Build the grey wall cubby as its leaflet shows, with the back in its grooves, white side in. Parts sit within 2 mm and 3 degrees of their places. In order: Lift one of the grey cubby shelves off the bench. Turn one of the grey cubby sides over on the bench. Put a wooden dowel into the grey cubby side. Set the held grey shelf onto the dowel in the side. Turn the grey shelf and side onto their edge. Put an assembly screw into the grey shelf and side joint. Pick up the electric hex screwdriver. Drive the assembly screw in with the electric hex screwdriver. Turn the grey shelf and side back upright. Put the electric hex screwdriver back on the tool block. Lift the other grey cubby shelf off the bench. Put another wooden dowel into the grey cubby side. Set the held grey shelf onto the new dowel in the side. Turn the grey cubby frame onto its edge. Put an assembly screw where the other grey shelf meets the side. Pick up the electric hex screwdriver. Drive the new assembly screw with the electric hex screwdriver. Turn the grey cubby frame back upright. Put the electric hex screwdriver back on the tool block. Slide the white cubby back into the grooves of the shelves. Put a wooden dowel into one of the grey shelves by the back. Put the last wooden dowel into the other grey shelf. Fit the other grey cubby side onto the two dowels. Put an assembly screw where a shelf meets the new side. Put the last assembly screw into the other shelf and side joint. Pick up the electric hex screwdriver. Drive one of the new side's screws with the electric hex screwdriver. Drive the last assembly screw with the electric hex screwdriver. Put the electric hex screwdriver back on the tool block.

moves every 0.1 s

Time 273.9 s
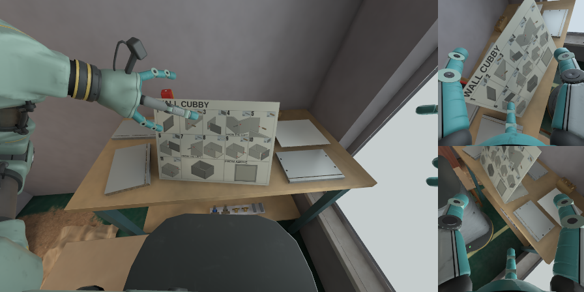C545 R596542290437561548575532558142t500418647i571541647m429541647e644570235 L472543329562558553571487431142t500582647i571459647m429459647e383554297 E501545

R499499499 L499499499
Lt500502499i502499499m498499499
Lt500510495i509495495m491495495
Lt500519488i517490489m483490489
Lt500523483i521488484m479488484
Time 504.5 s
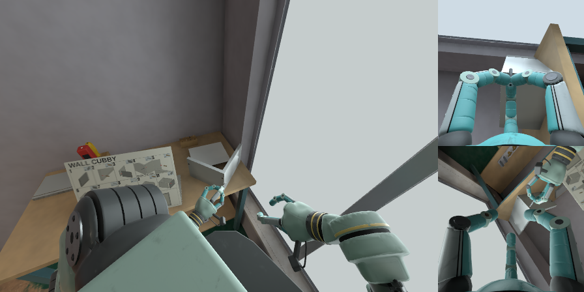C541 R542612297465578551447438558050t500467647i528517646m472517646e594614228 L502642339557498582548582469002t500509631i508496631m492496631e410622259 E546541

L482515512499482503500e528515468
L494508515e525514484
L501503514e519511494
L502500509
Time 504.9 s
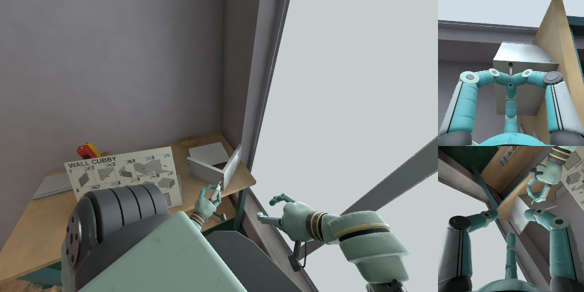C541 R542612297465578551447438558050t500467647i528517646m472517646e594614228 L499645344546500589549583475002t500509631i508496631m492496631e417626251 E546541

Lt500496497i494503496m505505496
L501498501
hold
Lm505504496
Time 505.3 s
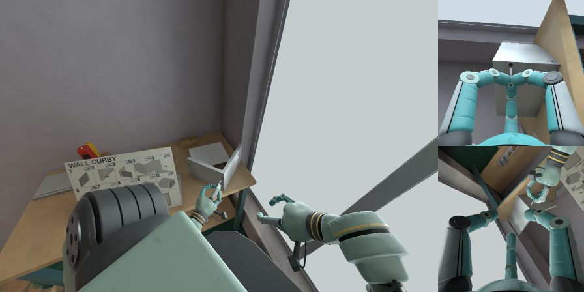C541 R542612297465578551447438558050t500467647i528517646m472517646e594614228 L500645345546500589549583475002t500509631i508495631m492496631e418626252 E546541

Lt500497498i497502498m503502498
hold
hold
L500500499
hold
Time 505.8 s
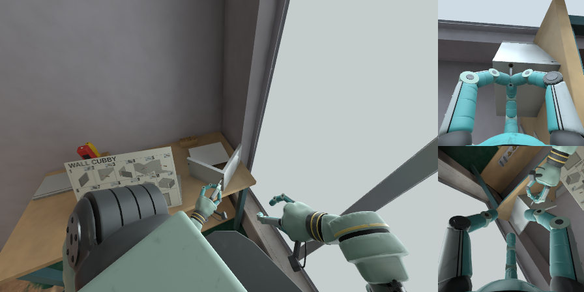C541 R542612297465578551447438558050t500467647i528517646m472517646e594614228 L500645345546500589549583475002t500509631i508495632m492496632e418626252 E546541

hold
hold
L501499500501499500500
L502499501501498500500
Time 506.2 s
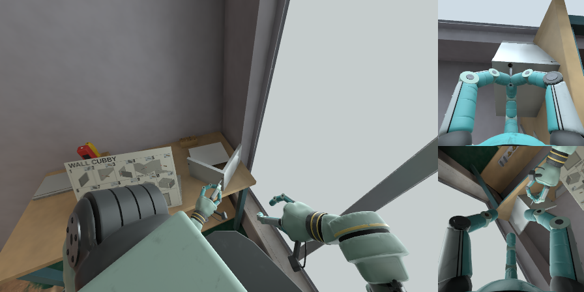C541 R542612297465578551447438558050t500467647i528517646m472517646e594614228 L500645345546500589549583475002t500509631i508495632m492496632e418627252 E546541

L504499502502497499500
L504499502502497499500
L503499502502497499500
hold
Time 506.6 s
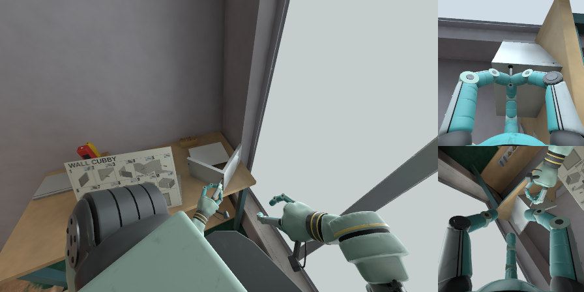C541 R542612297465578551447438558050t500467647i528517646m472517646e594614228 L501645346543498590551583478002t500509631i508495632m492496632e421628252 E546541

hold
L500498499
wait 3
L500498499
L500498500
L501497501
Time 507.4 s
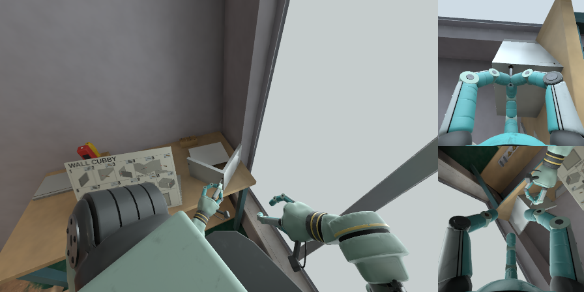C541 R542612297465578551447438558050t500467647i528517646m472517646e594614228 L501645346543497590551583479002t500509631i508495632m492496632e422629251 E546541

L502498502
L503498504
L503498505
L503498506
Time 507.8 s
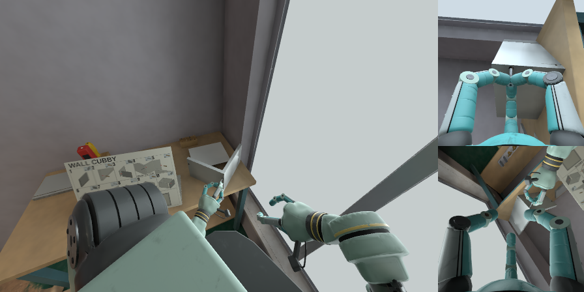C541 R542612297465578551447438558050t500467647i528517646m472517646e594614228 L502645348543497590551583479002t500509631i508495632m492496632e423629252 E546541

L503498505
L502499504
Lm504502497
hold
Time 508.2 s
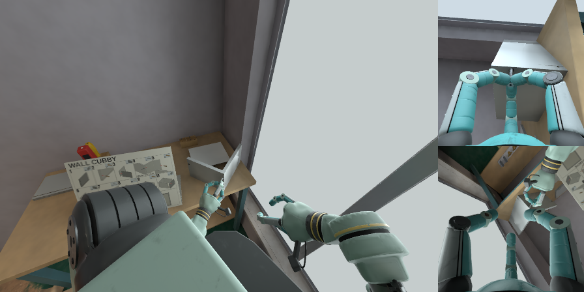C541 R542612297465578551447438558050t500467647i528517646m472517646e594614228 L502645349543497590551583479002t500509631i508495632m492496632e424630253 E546541

hold
hold
L501499501
L502499503
L503499504
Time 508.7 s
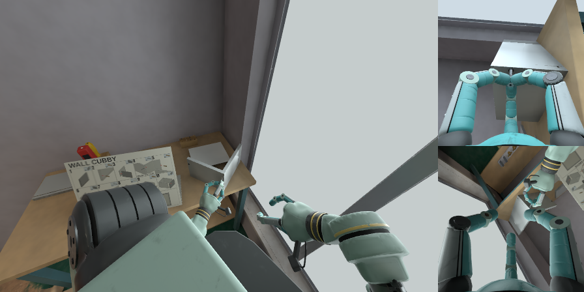C541 R542612297465578551447438558050t500467647i528517646m472517646e594614228 L503645349543497590551583479002t500509631i508495632m492496632e424630254 E546541

L503498505i495502497m505502497
hold
hold
Li495503497
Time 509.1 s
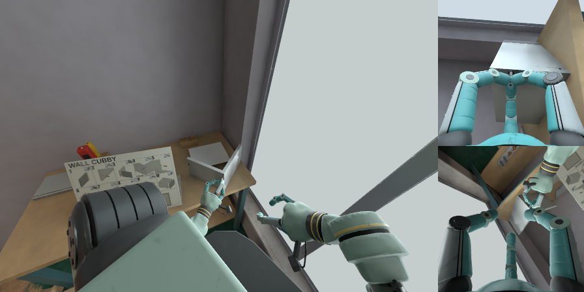C541 R542612297465578551447438558050t500467647i528517646m472517646e594614228 L503645351543497590551583479002t500509631i508495632m492496632e425631255 E546541

L500499499m505503496
hold
Li495503496
Li496502497m504502497
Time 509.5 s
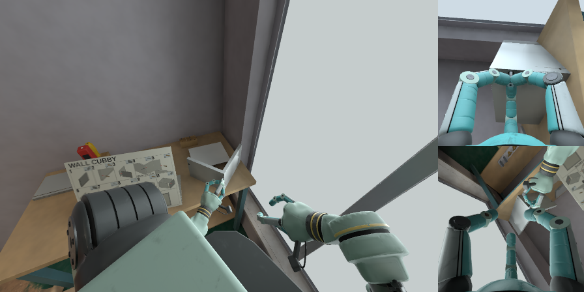C541 R542612297465578551447438558050t500467647i528517646m472517646e594614228 L504645351543497590551583479002t500509631i508495632m492496631e425631255 E546541

Lt500499499i499501499m502501499
Lt500501500i501500500m499500500
Lt500502500i502499500m498499500
Lt500503500i503498500m497498500
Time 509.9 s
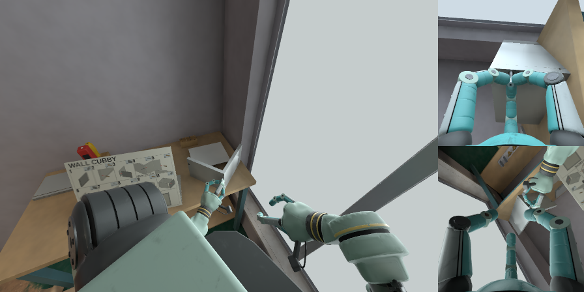C541 R542612297465578551447438558050t500467647i528517646m472517646e594614228 L504645351543497590551583479005t500510632i510495632m491495632e425631255 E546541

Lt500504500i504498500m496498500
Lt500506500i505497500m495496500
Lt500505501i504497501m496497501
Lt500504501m497498501
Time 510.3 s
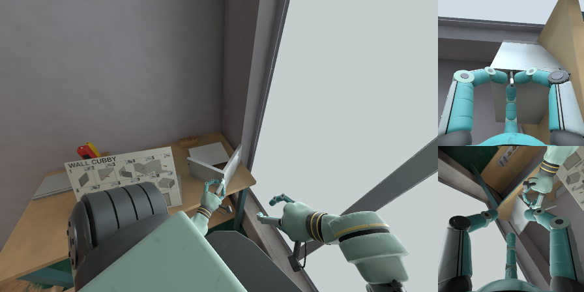C541 R542612297465578551447438558050t500467647i528517646m472517646e594614228 L504645351543497590551583479016t500516632i514492632m486492632e425631255 E546541

hold
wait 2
L498499495
L496499491
L493499483
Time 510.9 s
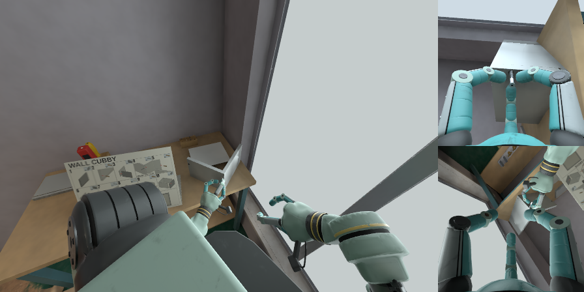C541 R541612297465578551447438558050t500467647i528517646m472517646e594614228 L503645350543497590551583478019t500518632i515491632m485492633e424631254 E546541

L490499478
L490499478
L492499481
L495499488
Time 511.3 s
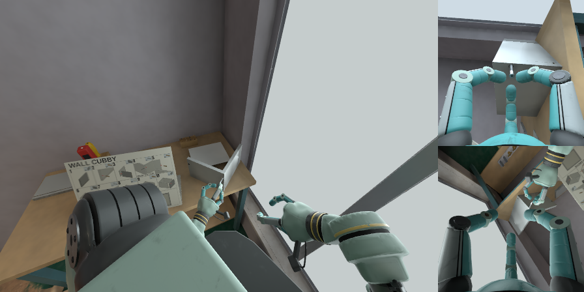C541 R542612297465578551447438558050t500467647i528517646m472517646e594614228 L500645345543497590551583478019t500518632i515491632m485492633e421628250 E546541

hold
hold
hold
hold
Lt500503502i503499502m497498502
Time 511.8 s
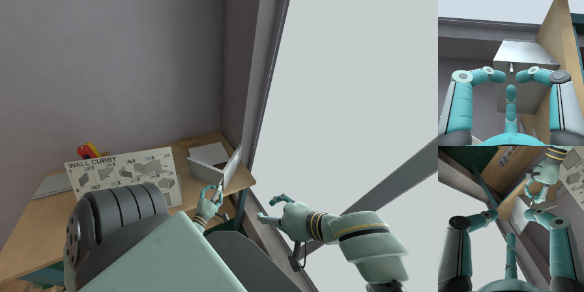C541 R542612297465578551447438558050t500467647i528517646m472517646e594614228 L500645343543497590551583479019t500518633i515491633m485492633e421628249 E546541

Lt500516511i514492511m486492511
Lt500539517i534480517m466480517
Lt500555512i548472512m452472512
Lt500545504i543475503m457475503
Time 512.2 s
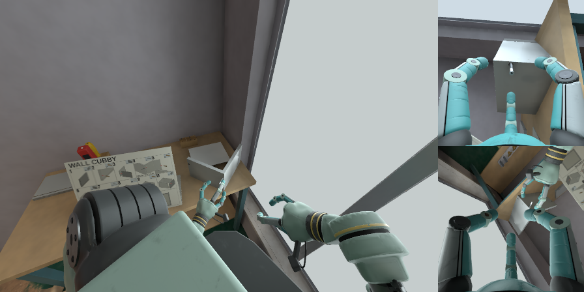C541 R542612297465578551447438558050t500467647i528517646m472517646e594614228 L500645343543497590551583479106t500563650i552470650m448470650e421628249 E546541

Lt500529497m473484497
Li512493497
Li504498499
hold
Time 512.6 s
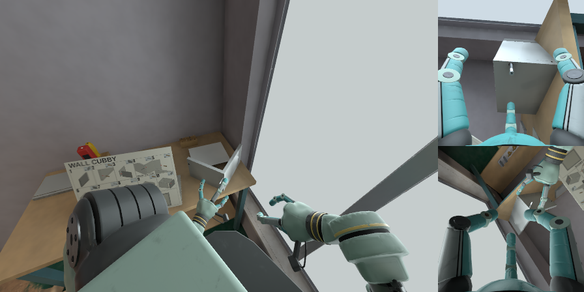C541 R542612297465578551447438558050t500467647i528517646m472517646e594614228 L500645343543497590551583479142t500581646i571459646m430459647e421628249 E546541

hold
L501490502502500499500t500488500i492505500m507505500
L503481506503500497500t500487500i489506500m511506500
L506463514505499495500t500488500i490506500m510506500
